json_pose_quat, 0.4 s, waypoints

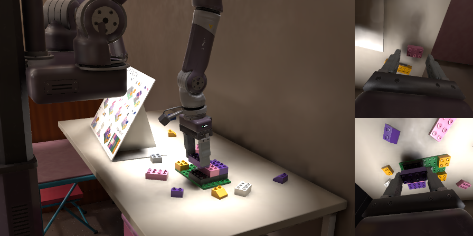R 320 -220 80, 12 0 -99, -2 100 0, 62. L 373 530 60, 0 0 -100, 3 100 0, 67. Base. Camera -232 -1086 481, 47 84 -27, 88 -48 2
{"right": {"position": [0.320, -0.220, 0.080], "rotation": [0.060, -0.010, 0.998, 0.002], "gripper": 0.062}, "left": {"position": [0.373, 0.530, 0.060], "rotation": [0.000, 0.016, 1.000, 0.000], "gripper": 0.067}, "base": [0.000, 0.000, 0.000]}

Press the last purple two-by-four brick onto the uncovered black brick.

{"right": {"position": [0.320, -0.221, 0.067], "gripper": 0.053}}
